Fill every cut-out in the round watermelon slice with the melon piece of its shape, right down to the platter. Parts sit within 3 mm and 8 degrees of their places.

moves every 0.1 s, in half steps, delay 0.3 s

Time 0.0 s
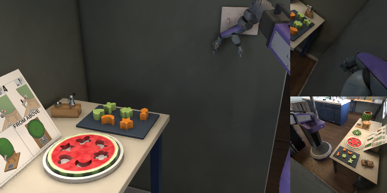C524 R584599574500600500414500552094t515490622i521603619m504605623r487605619l472601598e613556539

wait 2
Ri501500500r500493502l500498501
Ri502500500m501500500r500464501l501481507
Rm502500500r501442485l504457503
Rm502500500r503440464l509440482
Ri501500500r504463462l509453467
Rr503485473
Rl502495488
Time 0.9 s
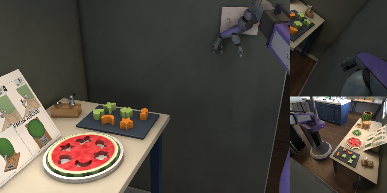C524 R584599574500600500414500552094t515490622i523603619m505605623r487556614l474569605e613556539

Rr500499495l502499498
Rl501499498 B505502500
B517506500
R496500499r500500498 B532511500
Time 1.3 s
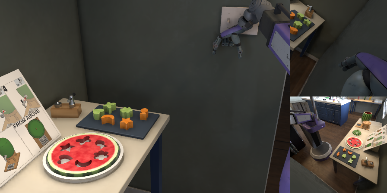C524 R584599574500600500414500552094t515490622i524603619m506605623r492532580l481533574e613556539

Rl501500498 B540514500
B538513500
B528509500
hold
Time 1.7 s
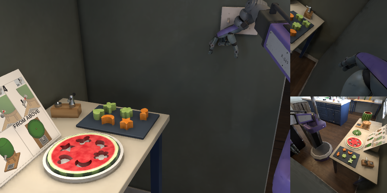C524 R575599576500600500414500552094t515490622i524603619m506605623r491531579l481532572e601556541

hold
hold
hold
R494500499500502500500
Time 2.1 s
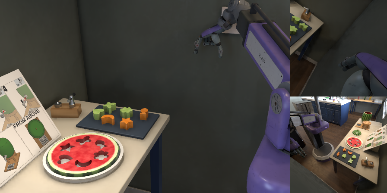C524 R565599578500600500414500552094t515490622i524603619m506605623r491532578l481532571e594556543

R482506489500508500500t500504500i500497501m500496500
R464512479500516500500t500507500i500494502m500493500
R438522468500528500500t500510500i500491503m500490500
R418528463500536500500t500511500i500492502m500489500
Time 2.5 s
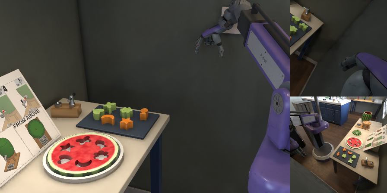C524 R565599578500600500415500553094t515490622i524603619m506605623r491532578l481532571e592557542

R406532464500540500500t500511500i500491502m500489500
R402532470502540500500t500510500i500491501m500495500
R403530468502540500500t500503500i500493501m500495500
R406528464502538500500i500496500m500496500
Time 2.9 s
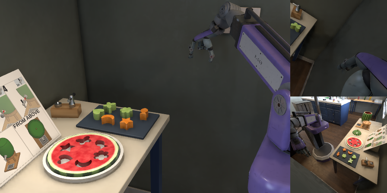C524 R551604572500600499428501569076t515502622i524593622m506593623r491532578l481532571e578561531

R409530459500538500500t499500500
R410530455500538500500t500502500
R414530450500538502500i500499500m500498500
R414530446500538502500t501507499i500496500m500496499r500499497l501499497
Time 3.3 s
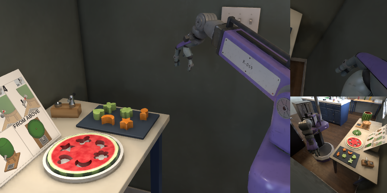C524 R532611565500600500450500586063t515508622i524585623m506586623r491532578l481532571e557567520

R417530442500538500500t500501500i500501500m501500500r500499500l501500500
R422530440500540500500i500501500m500501500r500500501
R425532438500540500500i500502500
R424536440500540500500m500501500
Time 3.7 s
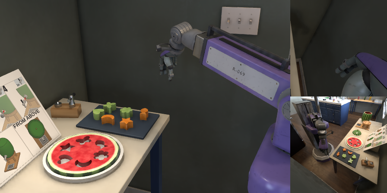C524 R514617555500600500475500597056t515512622i524583623m506583623r491531577l481532569e538572509

R431546452500534500500
R441554463500530502500
R461558476500520502500
R479556486500510500500
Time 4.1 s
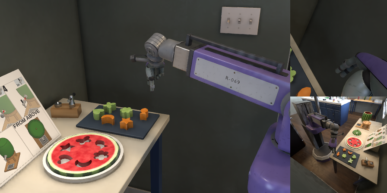C524 R498624543501600500503500600059t515511622i524585623m506584623r491531578l482532570e518578499

R493546496
R498528500
R502512500498500501500
hold
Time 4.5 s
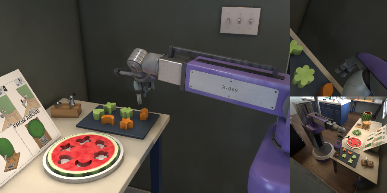C524 R490636538500600501515499599060t515511622i524585623m506585623r491531579l482532570e510588496

hold
hold
hold
hold
